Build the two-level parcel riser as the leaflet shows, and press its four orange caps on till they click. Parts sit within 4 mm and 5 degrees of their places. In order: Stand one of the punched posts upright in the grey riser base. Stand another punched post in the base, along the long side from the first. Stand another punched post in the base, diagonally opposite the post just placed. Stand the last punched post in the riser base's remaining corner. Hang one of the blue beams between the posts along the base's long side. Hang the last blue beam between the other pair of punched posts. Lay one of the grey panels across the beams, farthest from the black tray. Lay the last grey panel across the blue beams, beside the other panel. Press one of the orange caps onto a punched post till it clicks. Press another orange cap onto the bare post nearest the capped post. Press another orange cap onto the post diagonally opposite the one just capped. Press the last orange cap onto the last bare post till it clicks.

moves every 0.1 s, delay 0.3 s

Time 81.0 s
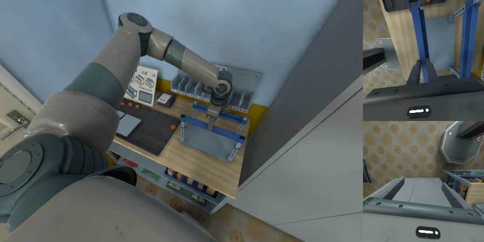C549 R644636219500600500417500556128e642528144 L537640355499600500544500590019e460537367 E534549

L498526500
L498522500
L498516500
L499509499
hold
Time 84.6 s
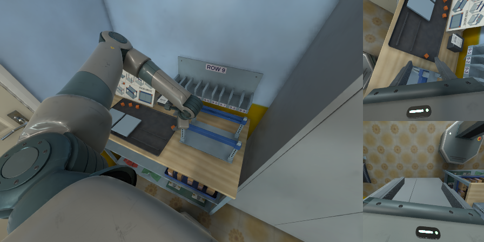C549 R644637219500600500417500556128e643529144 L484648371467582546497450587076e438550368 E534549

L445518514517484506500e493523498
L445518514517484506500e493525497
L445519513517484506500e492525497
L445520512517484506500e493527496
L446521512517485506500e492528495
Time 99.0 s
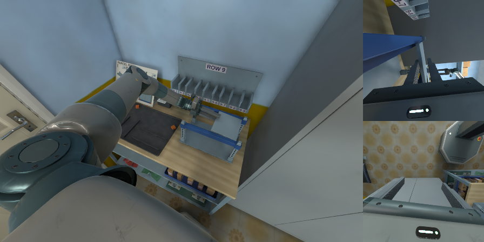C549 R644636219500600500417500556128e643528144 L554648378589513457512401494028e449578365 E534549

hold
L498499499
hold
L499499499
hold
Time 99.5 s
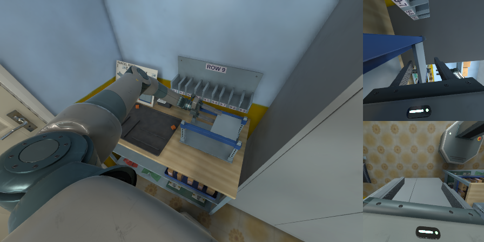C549 R644636219500600500417500556128e643528144 L554648378589513457512401494073e450578365 E534549

hold
L493498502
L485497506
L474496512
L465494516
L454493522
L445493526
L438493529
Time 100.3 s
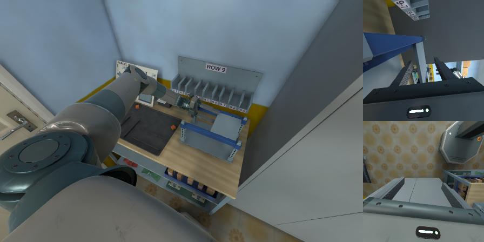C549 R644636219500600500417500556128e642528144 L548647381589514457512401494073e446577366 E534549

L435494530
L435493530
L436494530
L437495528500497500500
L439497526500492500500
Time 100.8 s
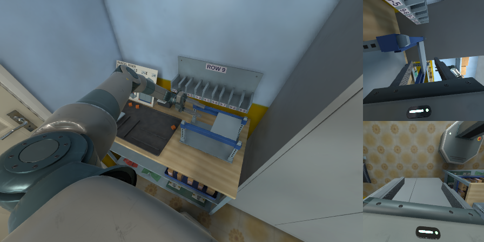C549 R644636219500600500417500556128e643528144 L525645392589514457512401494073e437577365 E534549

L446500520500486501500
L454502514500481502500
L462504509500477502500
L467506506501476503500
L469507505501475503500
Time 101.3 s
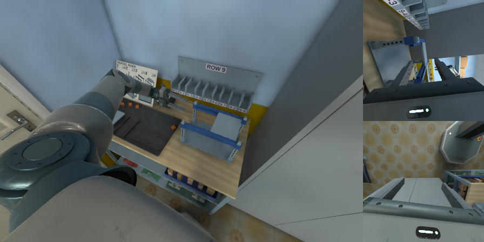C549 R644636219500600500417500556128e643528143 L501644403593514466514401496073e423577361 E534549

L470507505500476503500
L469507505500476503500
L468507505500476503500e451494472
L467507505500475503500e453496470
L467506505499475502460e458498471
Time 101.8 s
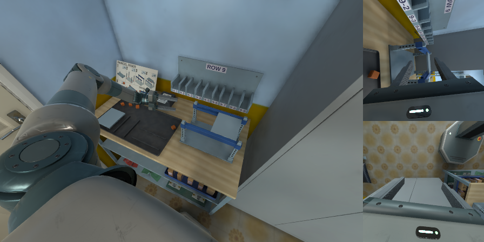C549 R645636219500600500417500556128e643529144 L488647406598518500518402500073e400569353 E534549

L466506505499476502460
L466506505499476502479
L466506505499476503500
L466507505499475503500
L465507504498475503500
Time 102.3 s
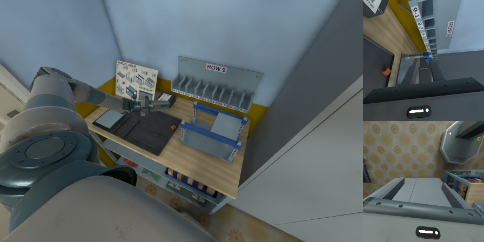C549 R645636219500600500417500556128e643528144 L475650409592521534520402508033e383568342 E534549

L465508503498475502500
L464507503498476502500
L464508503498476502500
L463507504498475502500
L463507503498475502500
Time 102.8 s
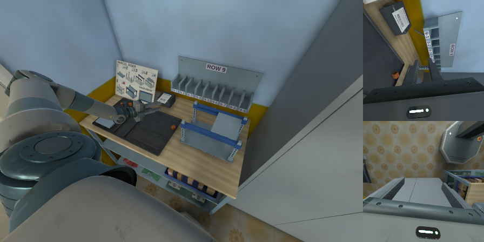C549 R645636219500600500417500556128e643528144 L460653411574525563519403517032e375566335 E534549

L462508502498475502500
L462507502498475501500
L461508501498475501500
L462507501497475501500
L462508500497475501500
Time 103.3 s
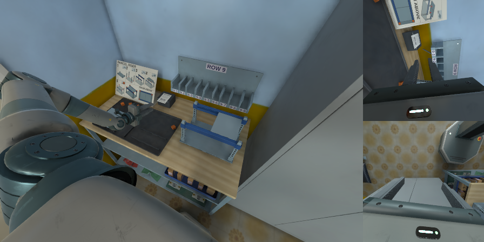C549 R645636219500600500417500556128e643529144 L445656412547529583514404525032e373566333 E534549

L462507500497475501500
L462508499497475501500e509506508
L462507499498475501500e511506510
L462508498498475500500
L462510497498475500500
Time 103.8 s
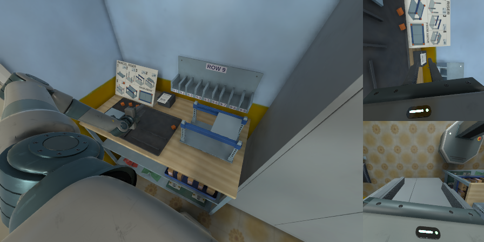C549 R645636219500600500417500556128e643529144 L430659413515533593504406533032e374568334 E534549

L462511497497475500500
L462512496497475499500
L463513496497475499500
L463513496498475499500
L463514495498475499500
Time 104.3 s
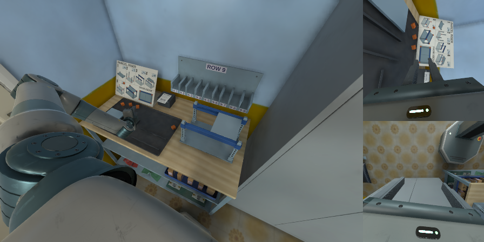C549 R645636219500600500417500556128e643529144 L414664412482536591492407535032e378571337 E534549

L464515495498475499500
L464516494498475499500
L465516494497475499500
L464516494497475499500e517510511
L465517494498475498500
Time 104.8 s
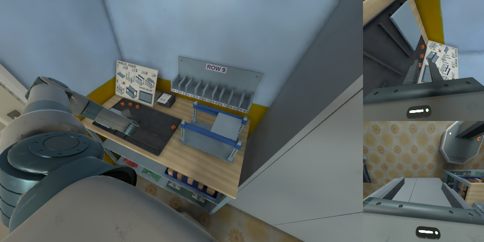C549 R645636219500600500417500556128e643529144 L399670411452540578478408533032e384576341 E534549

L466516494498476498500
L469515493498477498500
L473513493498480499500
L478511494499484499500
L484508496499488499500
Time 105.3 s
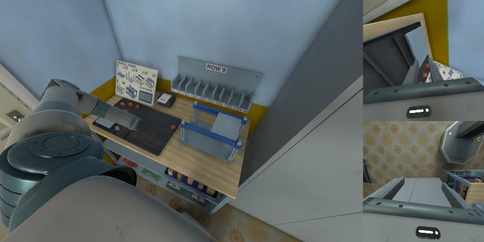C549 R645636219500600500417500556128e643528144 L384677409429543556466410526032e390580344 E534549

L490505497
L495502498499496500500
L497501498500498500500
L498500499
hold
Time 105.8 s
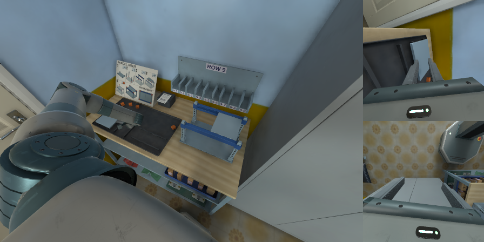C549 R645636219500600500417500556128e643528144 L377681407420545541460411521032e393583345 E534549

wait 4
L500499499
hold
hold
hold
R500501499
R500503499e501506500 L500498500e500501501
R500505499e501508500 Le499502501
R499507498e500510500 Le497503500
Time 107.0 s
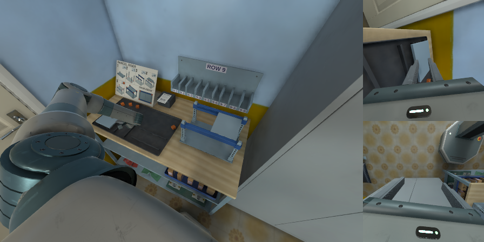C549 R645636219500600500417500556128e643529144 L377681407420545540460411520032e393583345 E534549

R499509498e500512500 Le495504499
R499512498e500514500 Le494505499
R500514499e501517500 Le494506499
R500516499e501519500 Le493507498
R500518499e501521500 Le492508497
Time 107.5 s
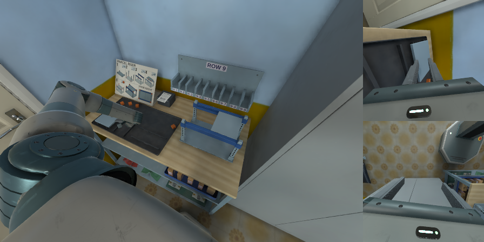C549 R645636219500600500417500556128e643529144 L377678407420545540460411520032e391581345 E534549

R499520499e500522500 Le491509497
R499521499e500524500 Le490510497
R499523499e500525500 Le490511496
R500524499e501526500 Le490512495
R500525499e501528500 L499498499e490511495
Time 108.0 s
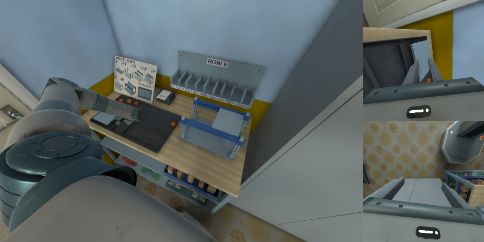C549 R645636219500600500417500556128e643529144 L377670407420545540460411520032e387576344 E534549

R500527499e501530500 Le490512495
R500528499e501531500 Le490514495
R500528499e501531500 Le490515494
R499529499e501531500 L500499499e491515494
R499529499e501531500 Le491515494
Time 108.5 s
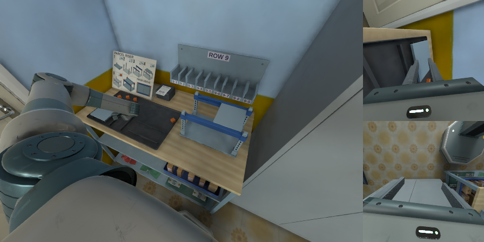C549 R645637219500600500417500556128e643529144 L377659407420545540460411520032e383570342 E534549

R499529498e501531500 Le491516494
R500526499e500529500 Le491516494
R500527499e500529500 Le491517493
R500527499e500530500 Le491519493
R499528499e500530500 Le491520492
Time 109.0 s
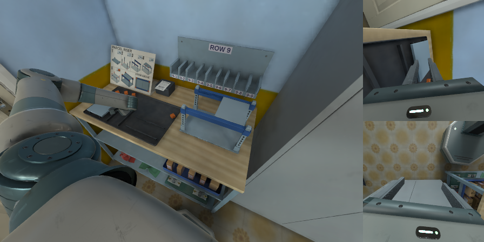C549 R645638219500600500417500556128e644531144 L377648407420545540460411520032e379565339 E534549

R499527499e500530500 Le492520493
R500527499e500529500 Le492520493
R500526499e500528500 Le492521493
R500525499e500526500 Le493521493
R500523499e500525500 Le494520494
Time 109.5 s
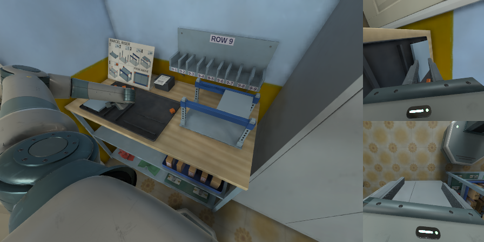C549 R645637219500600500417500556128e644530144 L377636407420545540460411520032e375560335 E534549

R500522499e500524500 Le495519495
R500521499e500523500 L499500499e495518495
R500519499e500521500 Le496517496
R499516499e500518500 Le497515497
R499514499e500516500 Le498513497
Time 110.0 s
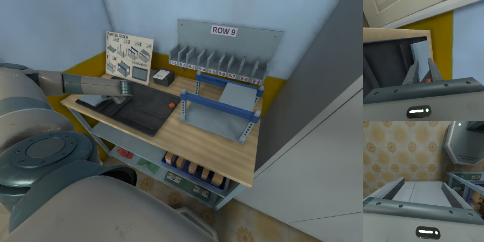C549 R645636219500600500417500556128e643529144 L377625407420545540460411520032e371558332 E534549

R499513499e500514500 Le498511498
R500511499e501513501
R500509499e500511500 Le499507499
R500506499 L500500499
hold
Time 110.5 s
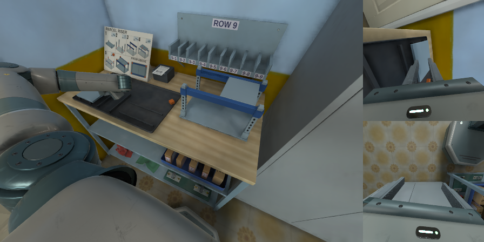C549 R645636219500600500417500556128e643529144 L377619407420545540460411520032e370556330 E534549

hold
hold
hold
L499504500
L497509501
L495516502
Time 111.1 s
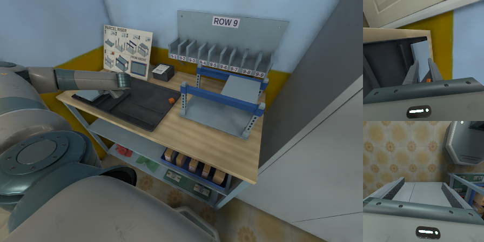C549 R645636219500600500417500556128e643529144 L377617407420545540460411520032e370555330 E534549

L494520502
L493520502499500499500
L492516503
L491511503
L491507504500500500500
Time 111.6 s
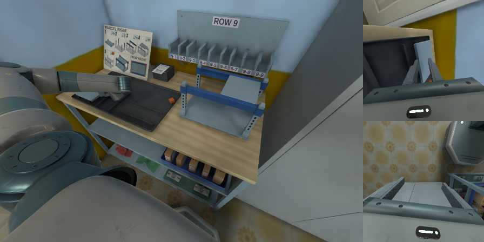C549 R645636219500600500417500556128e643529144 L375623408420545539460411520032e371557331 E534549

L491504504
L493501503
L495495501501500501500
L497489500502500503500
L498483500504500506500
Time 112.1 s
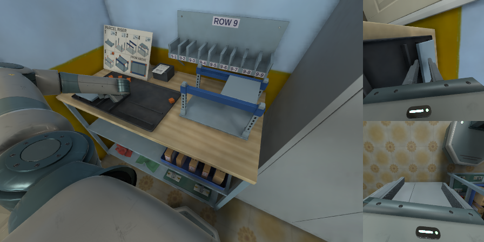C549 R645636219500600500417500556128e643529144 L372627410420545539459411520032e371557332 E534549

L498480500505500509500
L498482500505500510500
L497486501504500509500
L494492503503500506500
L489497505
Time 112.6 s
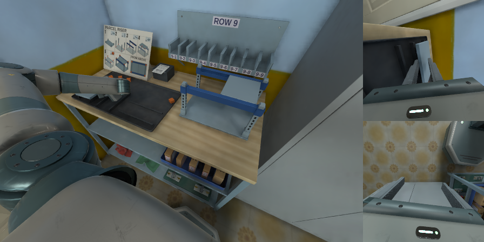C549 R645636219500600500417500556128e643529144 L371621410416537541467407516032e371557332 E534549

L485501506
L484503506
L485503506
L488503505500500500468
L493503503501500502500
